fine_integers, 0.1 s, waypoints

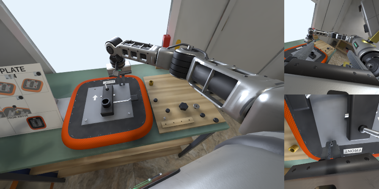R 564 -83 86, 0 1 -100, 8 100 1, 9. L 275 280 416, 21 -98 -7, -96 -22 17, 110. Base. Head -21 50. Camera 111 -28 514, 60 -23 -77, -36 -93 0
56361,-8318,8615,1325,31380,80,921,27543,27967,41617,14827,-10008,11999,11000,0,0,0,-3706,8732

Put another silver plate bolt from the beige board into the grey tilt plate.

56480,-8258,9234,1316,31399,77,23,27633,27958,41570,14832,-9999,11989,11000,-1,2,-4,-3660,8720
